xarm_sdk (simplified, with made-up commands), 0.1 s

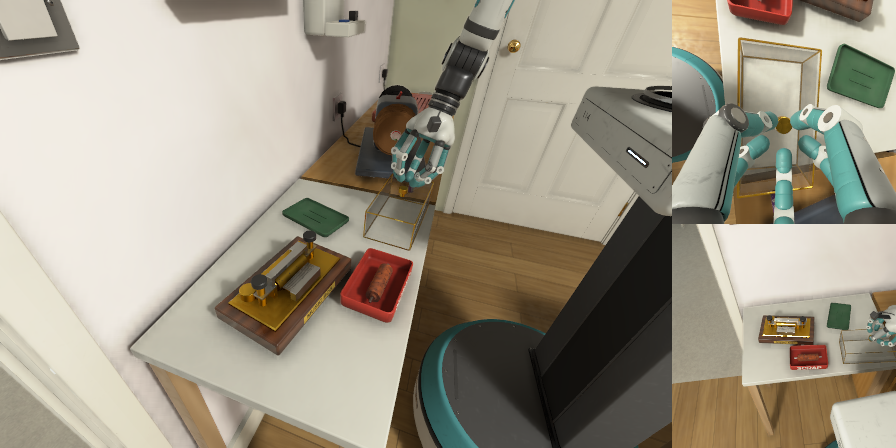R 451 -52 116, 27 32 -91, 54 -83 -13, 32, tips 0 -24 147, 23 -7 147, 14 19 146, -14 20 147, -23 -8 146. Camera 447 606 443, 20 -78 -59, -96 -27 2
arm.set_servo_cartesian([450.8, -52.5, 116.0, -172.0, -23.2, 29.9])
arm.set_gripper_position(172)
arm.move_thumb(0.0, -23.9, 146.6)
arm.move_index(23.1, -7.1, 146.7)
arm.move_middle(14.3, 19.3, 146.3)
arm.move_ring(-14.1, 19.5, 146.6)
arm.move_little(-22.7, -7.6, 146.3)

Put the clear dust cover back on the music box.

arm.set_servo_cartesian([453.0, -49.7, 108.4, -172.0, -23.2, 30.4])
arm.set_gripper_position(171)
arm.move_thumb(0.0, -23.2, 146.7)
arm.move_index(23.1, -7.2, 146.8)
arm.move_middle(14.4, 19.4, 146.2)
arm.move_ring(-13.9, 19.5, 146.7)
